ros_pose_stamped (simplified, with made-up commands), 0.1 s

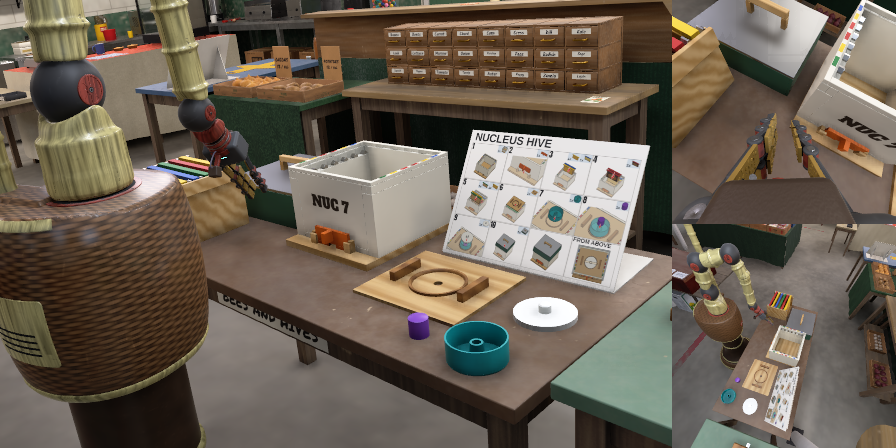R 513 16 178, 58 2 -81, 26 -95 16, 23. Base. Camera -771 -1105 676, 77 54 -35, 53 -84 -12
pose: {position: {x: 0.5131, y: 0.0163, z: 0.1783}, orientation: {x: 0.940, y: 0.148, z: 0.305, w: 0.035}}
gripper: {position: 0.0232}
base: {forward: 0.0000, left: 0.0000, turn_left: 0.000}

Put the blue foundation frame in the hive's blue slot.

pose: {position: {x: 0.5213, y: 0.0642, z: 0.1955}, orientation: {x: 0.934, y: 0.230, z: 0.271, w: 0.028}}
base: {forward: -0.0001, left: 0.0000, turn_left: 0.000}
